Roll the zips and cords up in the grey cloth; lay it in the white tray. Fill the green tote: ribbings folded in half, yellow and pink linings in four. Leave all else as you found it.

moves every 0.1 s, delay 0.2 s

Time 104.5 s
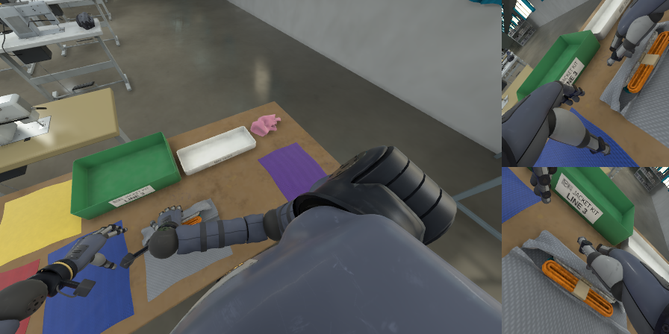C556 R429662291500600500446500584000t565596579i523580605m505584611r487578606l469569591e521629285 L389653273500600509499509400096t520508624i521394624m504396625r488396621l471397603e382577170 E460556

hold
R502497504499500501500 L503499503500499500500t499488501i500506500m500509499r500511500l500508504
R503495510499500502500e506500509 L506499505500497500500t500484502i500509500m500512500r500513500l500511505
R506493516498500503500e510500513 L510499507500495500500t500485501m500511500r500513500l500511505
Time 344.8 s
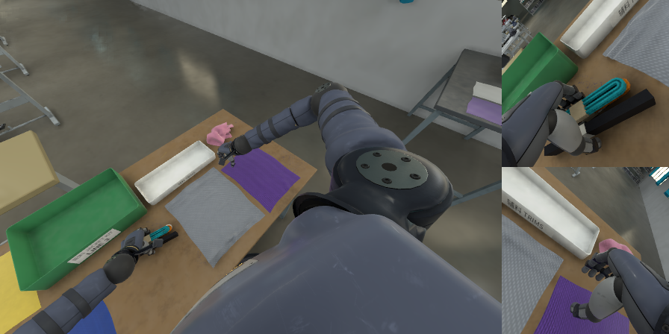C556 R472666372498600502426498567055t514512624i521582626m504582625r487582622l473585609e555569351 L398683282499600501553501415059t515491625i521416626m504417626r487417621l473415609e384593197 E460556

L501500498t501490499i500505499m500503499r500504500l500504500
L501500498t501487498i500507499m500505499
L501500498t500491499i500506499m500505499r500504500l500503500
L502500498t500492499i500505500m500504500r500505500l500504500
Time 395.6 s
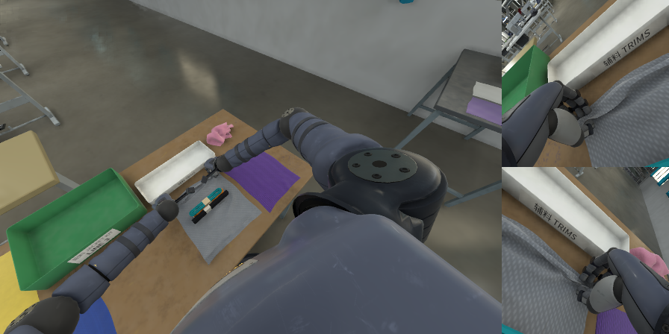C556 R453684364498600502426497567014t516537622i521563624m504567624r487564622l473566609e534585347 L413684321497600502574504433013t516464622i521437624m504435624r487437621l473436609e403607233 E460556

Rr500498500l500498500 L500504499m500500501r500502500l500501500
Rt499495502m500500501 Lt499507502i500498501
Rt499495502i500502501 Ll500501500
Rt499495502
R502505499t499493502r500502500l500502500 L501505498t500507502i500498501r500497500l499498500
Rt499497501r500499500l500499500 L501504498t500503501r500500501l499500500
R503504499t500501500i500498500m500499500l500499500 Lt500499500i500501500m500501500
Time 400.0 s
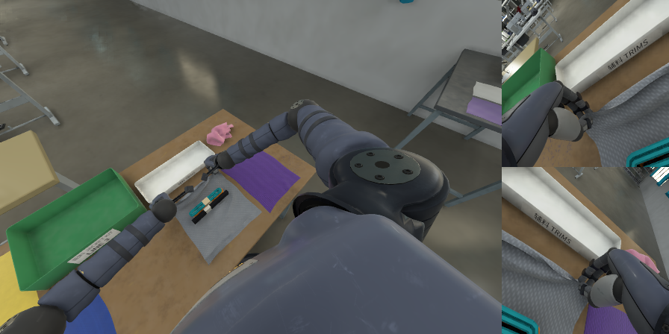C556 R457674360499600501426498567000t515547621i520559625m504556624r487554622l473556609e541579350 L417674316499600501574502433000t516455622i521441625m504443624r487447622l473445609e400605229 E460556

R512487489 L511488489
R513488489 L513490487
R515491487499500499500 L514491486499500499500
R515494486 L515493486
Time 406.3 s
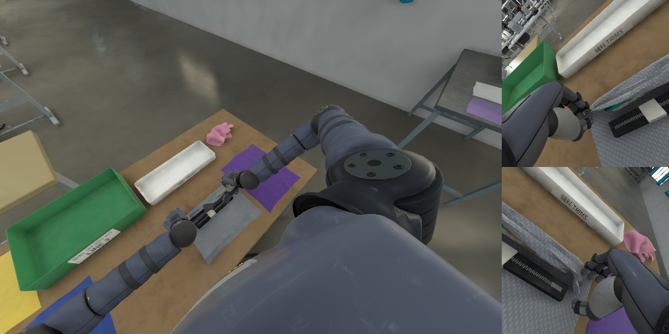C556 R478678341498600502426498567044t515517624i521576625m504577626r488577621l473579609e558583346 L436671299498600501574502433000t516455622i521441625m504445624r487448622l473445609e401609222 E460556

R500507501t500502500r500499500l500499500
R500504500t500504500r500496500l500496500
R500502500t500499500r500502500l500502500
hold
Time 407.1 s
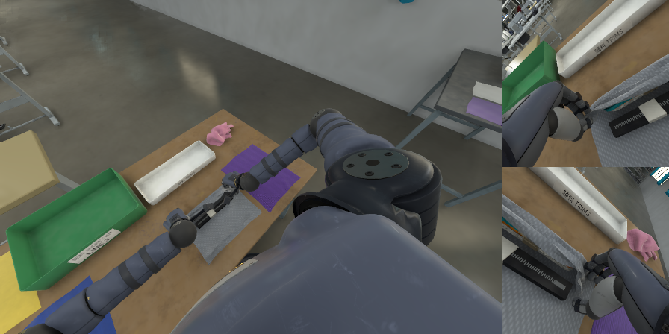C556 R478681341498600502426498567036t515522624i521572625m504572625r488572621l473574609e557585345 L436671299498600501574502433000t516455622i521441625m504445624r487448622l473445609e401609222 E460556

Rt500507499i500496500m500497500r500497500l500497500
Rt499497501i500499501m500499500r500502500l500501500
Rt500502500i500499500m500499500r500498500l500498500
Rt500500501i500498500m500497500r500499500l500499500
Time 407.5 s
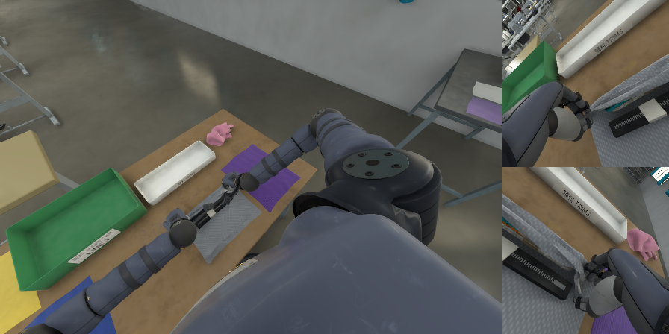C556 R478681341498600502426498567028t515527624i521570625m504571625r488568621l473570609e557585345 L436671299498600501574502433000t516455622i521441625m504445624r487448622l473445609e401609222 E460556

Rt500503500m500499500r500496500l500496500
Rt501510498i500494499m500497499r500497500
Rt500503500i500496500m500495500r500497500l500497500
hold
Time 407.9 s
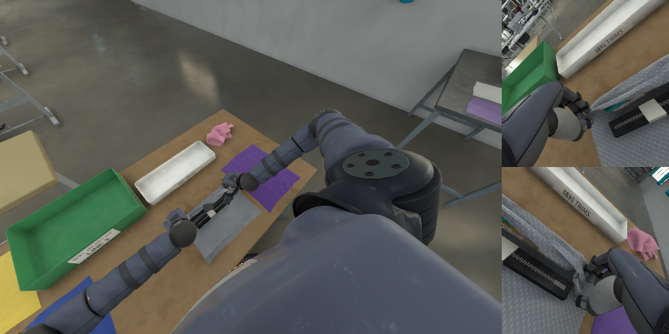C556 R478681341498600502426498567021t516532623i521566625m504568625r488566621l473568609e557585345 L436671299498600501574502433000t516455622i521441625m504445624r487448622l473445609e401609222 E460556

Ri500498501
Rt500505499i500498500m500500499r500497500l500496500
Rt501514496i500494498m500498499r500496500
Rt501515496i500493498m500497499r500496500l500496500
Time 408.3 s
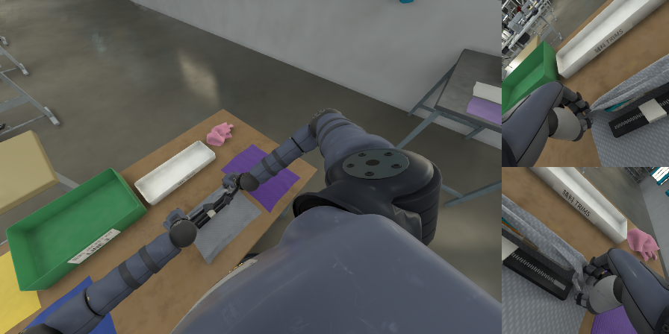C556 R478681341498600502426498567018t515531624i521564625m504564625r488564621l473566609e557585345 L436671299498600501574502433000t516455622i521441625m504445624r487448622l473445609e401609222 E460556

Rt501512496
Rt501509497i500495499m501497499r500498500l500498500
Rt501507497i500495498m501497499r500498500l500498500
hold
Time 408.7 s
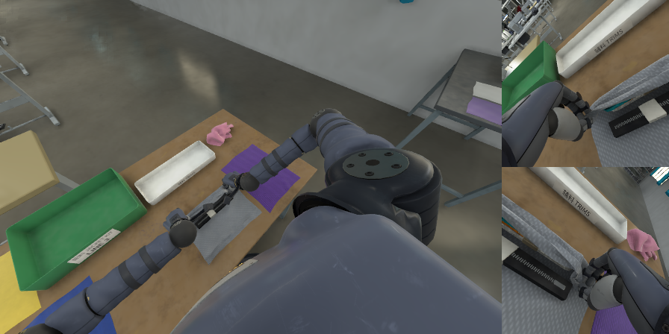C556 R478681341498600502426498567000t516545620i521559624m504561624r488560621l473561609e557585345 L436671299498600501574502433000t516455622i521441625m504445624r487448622l473445609e401609222 E460556

Rt501506498i499494498m500498500r500498500l500498500
Rt501506498
Rm500499500
Rt501507498i500492498m500498500r500499500l500499500
hold
Rt501507497r500499500l500499500
Rt501508497i499491497m500498500r500498500l500498500
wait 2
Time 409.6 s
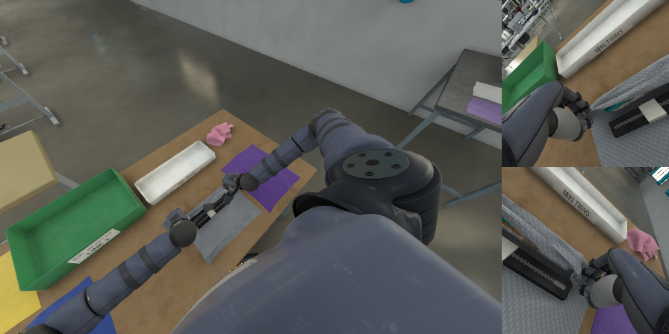C556 R478681341498600502426498567000t515547621i521559625m505556624r488555621l473557609e557585345 L436671299498600501574502433000t516455622i521441625m504445624r487448622l473445609e401609222 E460556

Rt502508497i500490497r500499500l500499500
Rm500499500r500499500
Rl500499500
Rt502509496i499490496m500498499r500499500
Rr500499500l500499500
R500499500 L500499500
R500497500 L499497501
R500494501 L497495503
R500489503 L495494504
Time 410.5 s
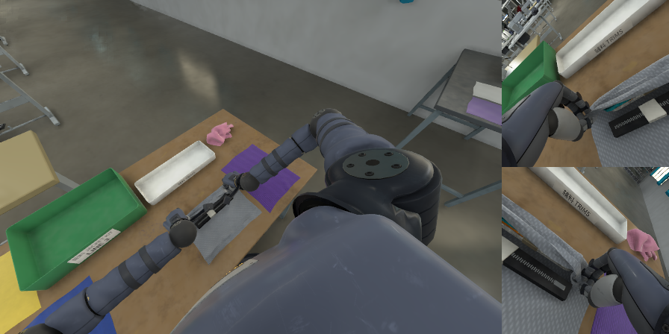C556 R478681341498600502426498567000t515548621i521558625m504555623r488553621l473555609e557584345 L436671299498600501574502433000t516455622i521441625m504445624r487448622l473445609e401609222 E460556

R499486504e501488505 L493492506
R497483506 L490491509
R495482508499500499500 L488492511
R493484510 L486494512
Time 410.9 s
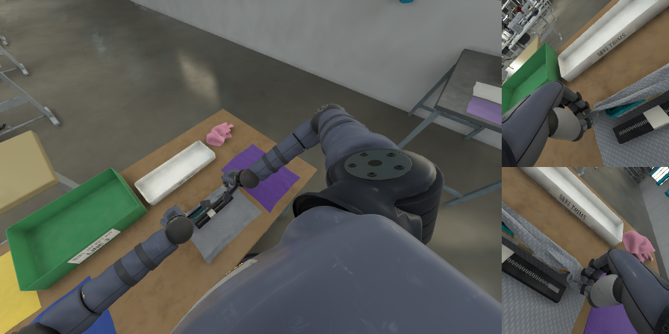C556 R477675342498600502426497567000t515548621i521558625m504555623r488553621l473555609e558580347 L433668302498600501574502433000t516455622i521441625m504445624r487448622l473445609e400608223 E460556

R490486512 L486495512
R488489514 L486497512
R487492515 L486500513
R486496515 L487504512e497495506
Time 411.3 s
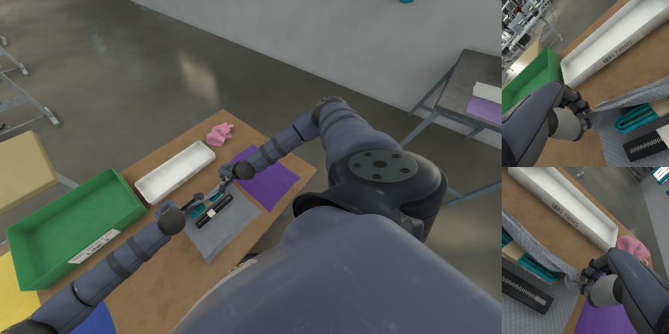C556 R473669347499600501426499567000t515548621i521558625m504555623r488553621l473555609e557576349 L427666307498600501574502433000t516455622i521441625m504445624r487448622l473445609e398605225 E460556

R485499515 L487507512
R485502515e486498503 L487509511
R486505515e485500502 L488510510
R487509513e485502501 L488511510
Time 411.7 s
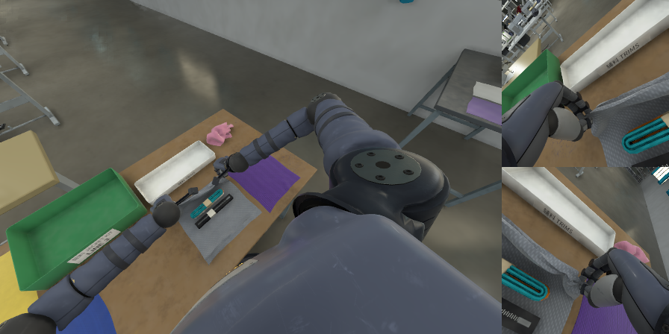C556 R467669354499600501426499567000t515548621i521558625m504555623r488553621l473555609e552575350 L421668312499600501574502433000t516455622i521441625m504445624r487448622l473445609e398604227 E460556

R487510512 L489512510
R487512512 L490513509
R488513511 L491514508
R489514509 L493514506
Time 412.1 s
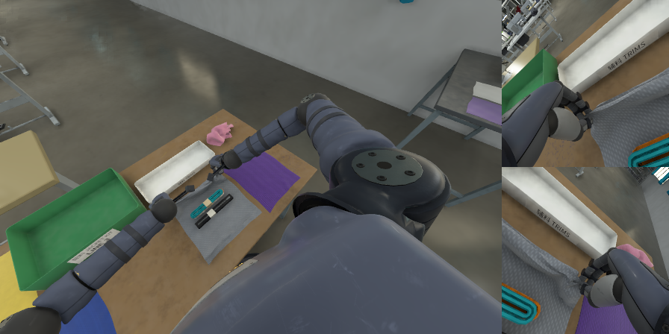C556 R461674360499600501426499567000t515548621i521558625m504555623r488553621l473555609e545577350 L416674317499600501574502433000t516455622i521441625m504445624r487448622l473445609e399604229 E460556

R491514508 L495514504
R494513505 L498513502
R497511503 L500511500
R499509502 L501508499
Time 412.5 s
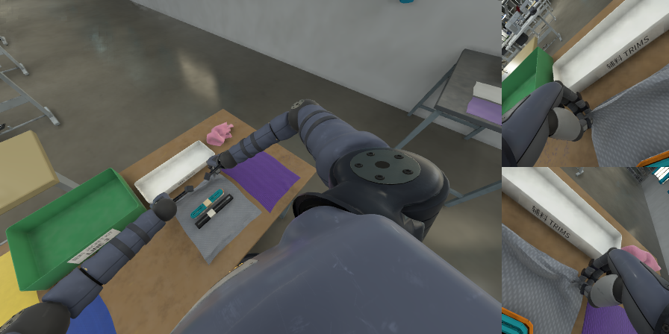C556 R458679363499600501426499567000t515548621i521558625m504555623r488553621l473555609e540581349 L414679318499600501574502433000t516455622i521441625m504445624r487448622l473445609e402606230 E460556

R499507500 L501506499
hold
hold
hold
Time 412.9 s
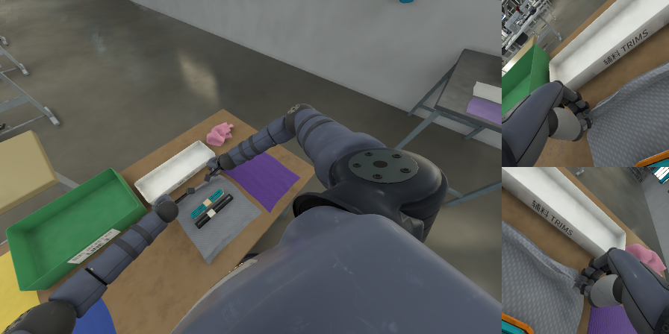C556 R457682363499600501426499567000t515548621i521558625m504555623r488553621l473555609e538583348 L414682318498600501574502433000t516455622i521441625m504445624r487448622l473445609e403607231 E460556

R501500500
R501503500501500501500 L500503500
R500506500i499490497 L500505500
Rt501503499i499492498m500500501r500501500l500501500 L500503500501500500500t500493497i499509497m500500499r500498500l500499500
R499501501t500492502i499499499m500504501r500506500l500506500 L499501501t500505501i500502499m500496501r500494500l499494500
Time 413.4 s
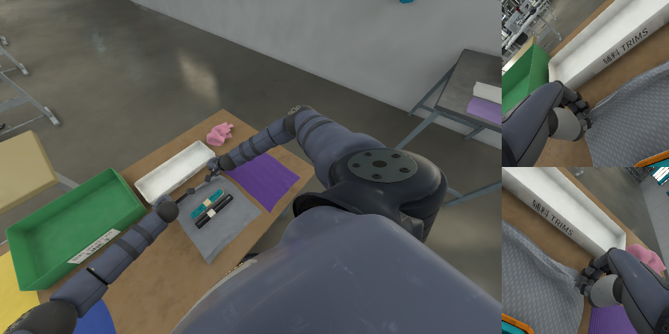C556 R457683363498600502426498567000t515548620i521558625m504555623r488553621l473555609e539584347 L414683318498600501574502433000t516455622i521441625m504445624r487448622l473445609e403607231 E460556

R498501501t500485504i500503500m500506502r500508500l499508500 L498501501t499512503i500498500m500494502r500492500l499492500
R498501502t500484503i500504500l500506500 L497501501t499513503i500497500m500493502r500492500l500492500
R498501502t500485503i500506501m500505501r500506500l500506500 L498500502t499512502i500493501m500494501r500493500l500494500
R499503501t500487502m500504500 L498501501t500508501r500496500
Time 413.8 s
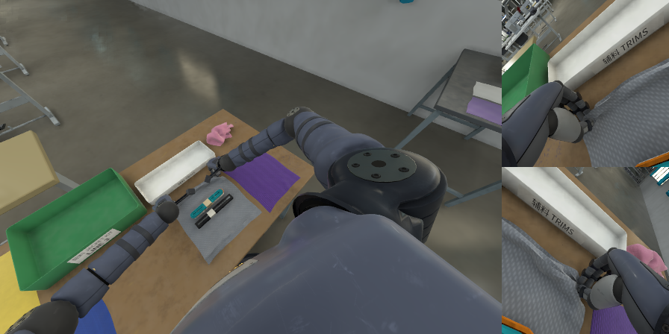C556 R456683364498600502426497567006t515538623i521560625m504560625r488560621l472562609e538584347 L414683319498600502574503433007t515463624i521441625m504441625r487440621l472438609e403607231 E460556

R499503501t500487501i500504500m500504500r500504500l500505500 L499501501t500510500i500495500m500495500r500496500l500496500
Rt500487501i500503500m500504500r500503500 L498501501t500509500i500498500m500497500
R500503500t500487501i500504500m500504500r500504500l500504500 L498501502t500510500i500496500m500496500r500496500l500496500
R500502500t500488501i500505500m500504500r500504500l500504500 L498501502t500510500i500496500m500496500r500496500l500496500
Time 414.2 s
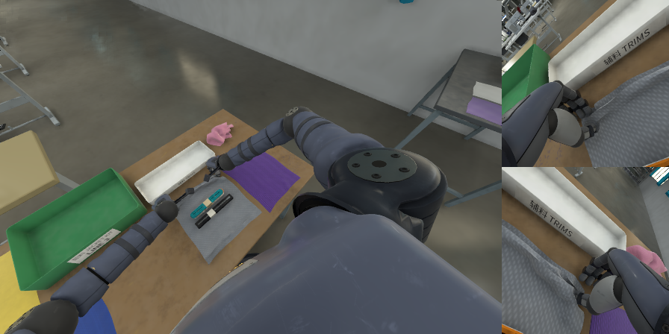C556 R455683365498600502426497567022t515528624i521564625m504565625r488565621l472567610e537584347 L413683320498600502574503433022t515472624i521435625m504435625r487435621l473433609e403607231 E460556

R499503501t501489501m500503500r500504500 Lt500509500i500496500r500496500l500496500
Rt501490500i500504500m500504500r500504500l500504500 L499501501t500509500i500495500m500496500r500496500l500495500
R500503500i500503500r500503500 L498501501i500497500m500497500r500497500
R500503500t501493500i500504500m500504500r500504500l500504500 L498501502t500506501i500496500m500496500r500496500l500496500
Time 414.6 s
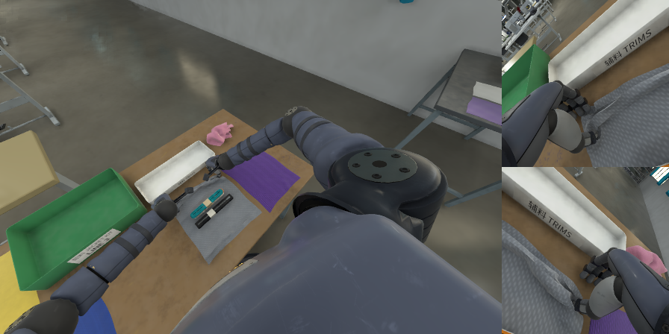C556 R455683366498600502426497567036t515519624i521569625m504569625r488570621l473572610e536584347 L412683320499600502574502433035t515480624i521431625m504431625r487430621l473428609e403607232 E460556

R499503501t500495500 L498501502m500497500
R499502501t500495500i500504500m500504500r500504500l500504500 Lt500504501i500496500m500496500r500496500l500496500
R499503501 L499501501m500497500
R499503501t500496500i500504500m500504500r500504500l500504500 L498501501t500504500i500496500m500496500r500496500l500496500
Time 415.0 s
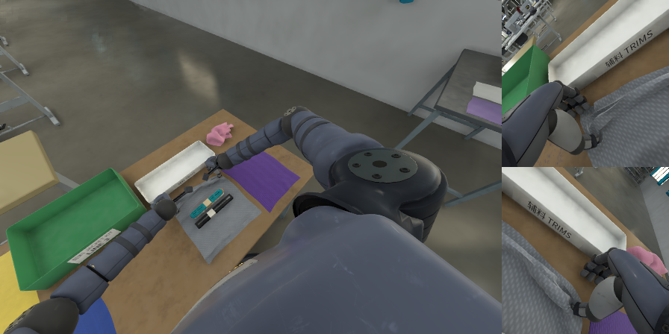C556 R454683366498600502426498567046t515513624i521574625m504574625r488575621l473576610e536584347 L412683321499600502574502433044t515485624i521426625m504426625r487425622l473423609e403607232 E460556

R500502501t500498501 L498501502
R499502501t500497501i500504500m500504500r500504500l500504500 L498501502t500505500i500496500m500496500r500496500l500496500
Rt500498501 L498501502500500501500
R499503501t500497500i500504500m500504500r500504500l500504500 Lt500504500i500496500m500496500r500496500l500496500
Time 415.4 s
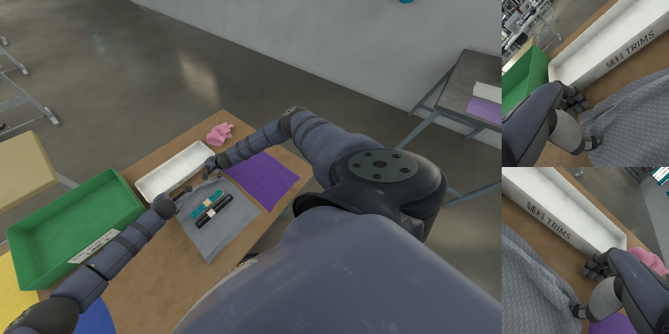C556 R454683367498600502426498567052t515511624i521578625m504577625r488578621l473580610e535584347 L411683321499600502574502433050t515488624i521422625m504423625r487422622l473420609e403607232 E460556

R499503501t501498500 L499502501
R499503502t501497500i500504500m500504500r500504500l500504500 L498502502t500504500i500496500m500496500r500496500l500497500
R499502502t501498500 L498501502l500498500
R499502501t500499500 L498501502
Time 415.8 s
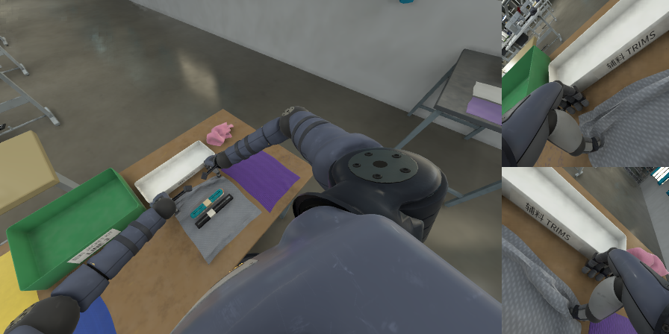C556 R453683367498600502426498567058t515508625i521582625m504581625r488582621l472584610e534584347 L410683322498600502574502433058t515491624i521418625m504419625r487418622l473415609e404607233 E460556

Rt500501500
hold
R500502500t500503500 Lt500499500
Lt500498500
R500501500i500501500m500501500r500501500l500501500 Lt500499500i500499500m500499500r500499500l500499500
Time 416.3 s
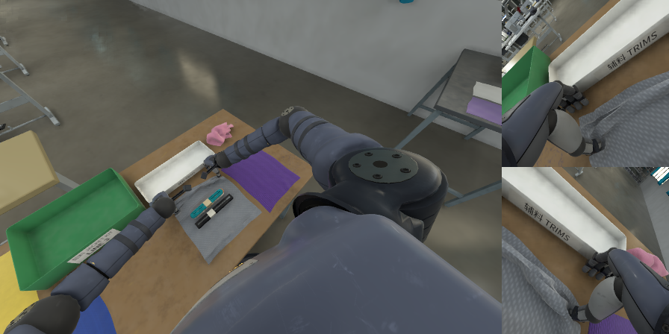C556 R453683368498600502426498567061t515507624i521583625m504583625r488584621l473586610e534584347 L410683322498600502574502433061t515493624i521417625m504417625r487416622l473414609e404606233 E460556

R500496500501500501500t500503500 L500496500501500501500t500498500
R500491501503500503500t500501500i500503500m500503500r500503500l500502500 L499490501503500503500t500500499i500497500m500497500r500497500l500498500
R499487501504500505500i500502500 L498486502504500505500t500501500i500498500l500498500
R499485501505500506500t500497500i500504500m500504500r500504500l500503499 L498485502505500506500t500503500i500496500m500496500r500496500l500499500
R498485501506500507500 L497486504506500507500l500498500
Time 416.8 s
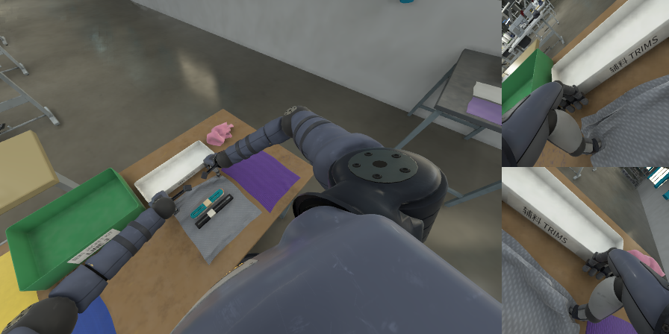C556 R453680368495600505426493567062t515509624i521586625m504586625r488586621l472588609e538584347 L410680322494600505574507433063t515492624i521414625m504414625r487414622l473412609e403606232 E460556

R498487502507500507500t500496500i500503500m500503500r500503500l500503499 L495488506507500507500t500503500i500497500m500497500r500497500l500497499
R497490501507500508500t500496500i500502500m500503500r500503500l500504499 L494490508507500507500i500498500m500497500r500497500
R497492502507500508500t500496500i500503500m500503500r500503500l499505498 L493492508507500507500t500503500i500497500m500497500r500497500l500496499
R496494502507500508500t500496500i500503500m500503500r500503500l500504499 L493495509507500508500t500503500i500497500m500497500r500497500
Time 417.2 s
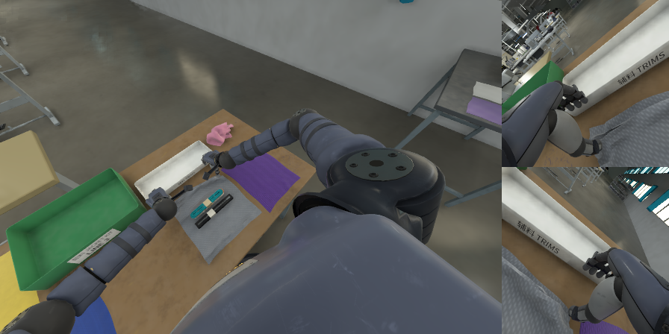C556 R451673369483597516428477566070t515504624i521589625m504590625r488590622l473591609e544587346 L407674326483597515572523435070t515496624i521411625m504410625r487410622l473410609e402606231 E460556

R496496502507500507500t500496500i500504500m500503500r500503500l500504499 L492497509507500508500t500503500i500497500m500497500r500497500l499496499e503500505
R496499502506500506500m500503500r500503500 L493500508506500506500t500503500i500497500m500497500r500497500
R496501502504500506500t500498500i500502500l500502499e501508495 L493502508505500505500t500503500l500498499
R496502501503500505500i500501500 L495503507503500504500
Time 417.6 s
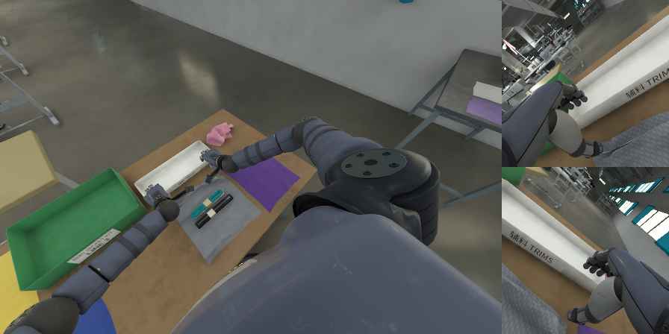C556 R449672370475594524431465563077t515500624i521593625m504593625r487593622l473594607e546592343 L403673329474594524570535437076t515499624i521407625m504407625r487407622l472406607e404607232 E460556

R497502501503500503500m500501500r500501500 L496502505502500503500i500499500m500499500
hold
L500501500501500501500
hold
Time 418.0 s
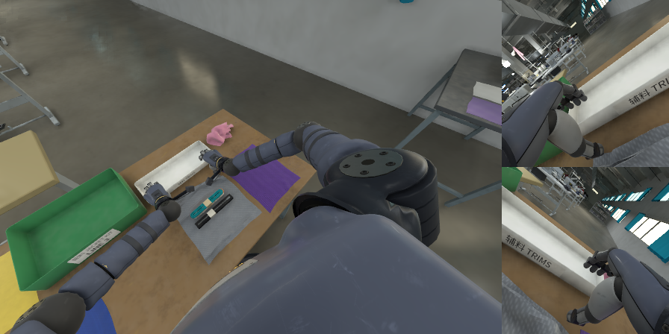C556 R448672371470591528432459561079t515500624i521594625m504594625r487595622l472596606e546594342 L402673332470592527568540439080t515501624i521406626m504406625r487406622l473407608e405607234 E460556

hold
R497501499 L500502500
R493502497 L499504500
R489504495 L499506500
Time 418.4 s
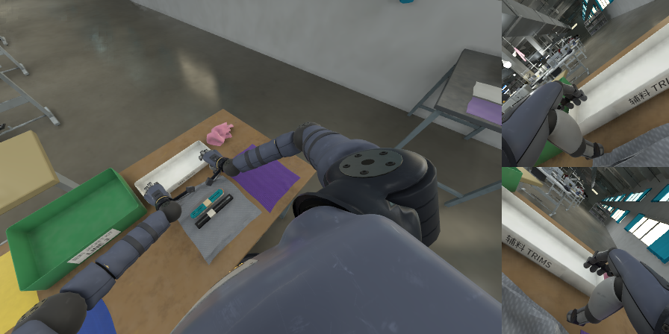C556 R447673371470591527432459561079t515500624i521594625m504594625r487595622l472596606e546594342 L402674332470591527568541439080t515501624i521406626m504406625r487406622l473407608e406608234 E460556

R489507495 L500507500
R493510495 L500508500
R498512496 L500507500
R501510496 L501505500
